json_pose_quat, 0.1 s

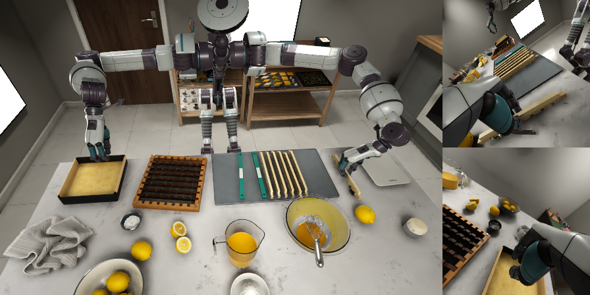R 649 -539 178, 0 -1 -100, 99 -14 0, 15, tips 21 40 153, 30 75 154, 6 76 155. L 735 517 44, 4 0 -100, 0 100 0, 5, tips 22 -46 153, 30 -70 154, 6 -71 154. Base. Camera 1414 -140 913, -71 8 -70, 10 99 0
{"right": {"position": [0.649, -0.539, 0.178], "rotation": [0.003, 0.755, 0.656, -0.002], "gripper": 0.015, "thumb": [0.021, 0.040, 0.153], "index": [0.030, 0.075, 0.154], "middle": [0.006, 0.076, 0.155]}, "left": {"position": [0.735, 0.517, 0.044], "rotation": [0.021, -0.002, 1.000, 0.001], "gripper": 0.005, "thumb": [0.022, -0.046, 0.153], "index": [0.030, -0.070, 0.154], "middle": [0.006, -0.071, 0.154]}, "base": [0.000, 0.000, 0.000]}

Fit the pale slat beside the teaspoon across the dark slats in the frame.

{"right": {"gripper": 0.014}, "left": {"position": [0.735, 0.514, 0.058], "gripper": 0.000, "thumb": [0.024, -0.061, 0.148], "index": [0.029, -0.058, 0.150], "middle": [0.007, -0.066, 0.151]}}
